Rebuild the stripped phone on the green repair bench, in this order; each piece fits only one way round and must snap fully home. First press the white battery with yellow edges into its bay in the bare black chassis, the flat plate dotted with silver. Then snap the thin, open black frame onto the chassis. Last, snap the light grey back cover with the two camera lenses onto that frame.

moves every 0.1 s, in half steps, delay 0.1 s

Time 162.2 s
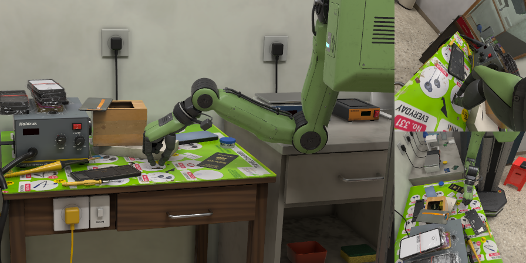C514 R481625655493595531401497488000t515537625i516558626m506544574r490540566e577602655

R499500504479528504500
R501500504479528504500
R501498504479530504500
R501498504479530504500
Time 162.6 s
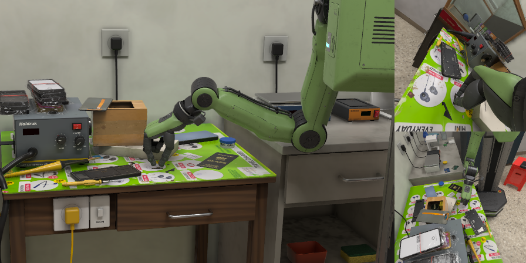C514 R481625656496599517401494509000t515537625i516557626m506544574r490540566e576602657

R501500504481528505500
R502500502481528505500
R502500502481528505500
R501500504481528505500
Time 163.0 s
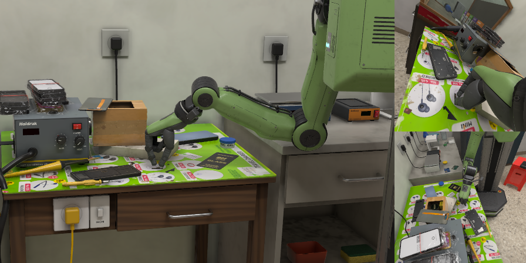C514 R481625656495600504405494529000t515537625i516557626m506544574r490540566e577601659

R501500504481530505500
R503500505481530505500
R504500503481528505500
R502502502483524505500
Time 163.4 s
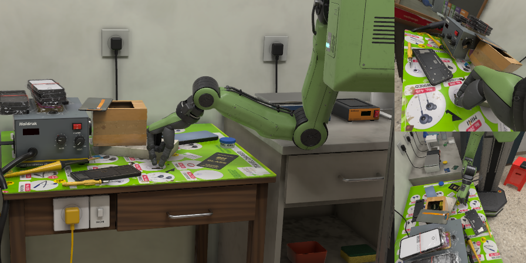C514 R481625656490599489415497552000t515537625i516557626m506544574r490540566e578601660

R502504502487518506500
R502508500493508505500
R502508500
R500506500
